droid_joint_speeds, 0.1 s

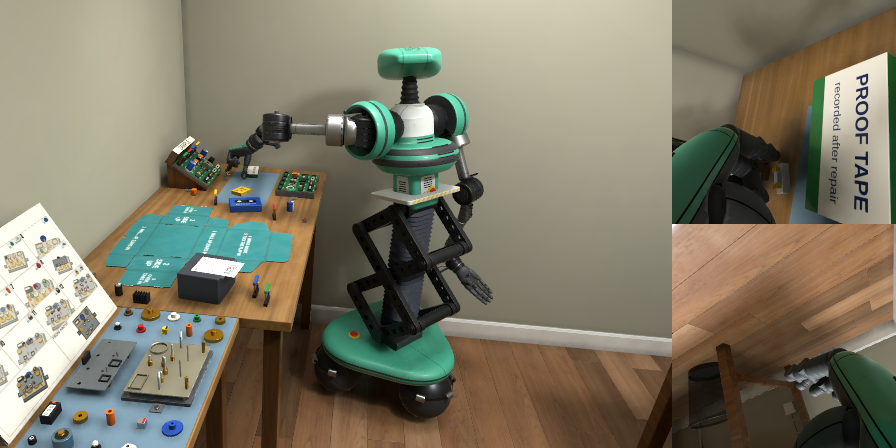R joints -22 8 0 49 0 -80 40, -200 -287 452, -95 32 -1, -20 -63 -75, 96, tips 15 -12 123, 21 106 124, 4 106 125, -13 107 122, -28 104 102. L joints 97 46 -106 79 45 -62 50, 655 344 819, -4 42 -91, -99 -10 0, 69, tips 15 11 124, 15 -104 124, 6 -44 74, -10 -40 67, -21 -39 59. Torso joints 208. Base. Camera -1156 1437 1546, 67 -62 -41, -65 -75 7

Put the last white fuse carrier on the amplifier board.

[0.00, 0.00, 0.00, 0.00, 0.00, 0.00, 0.00, 0.00, 0.000, 0.000, 0.000, 0.000, 0.000, 0.000, 0.000, 0.000, 0.000, 0.000, 0.000, 0.000, 0.000, 0.000, 0.000, 0.12, 0.06, 0.09, 0.09, 0.09, -0.13, -0.13, 0.28, 0.000, 0.000, 0.000, 0.000, 0.000, 0.000, 0.000, 0.000, 0.000, 0.000, 0.000, 0.000, 0.000, 0.000, 0.000, 0.000, 0.000, 0.000, 0.00]
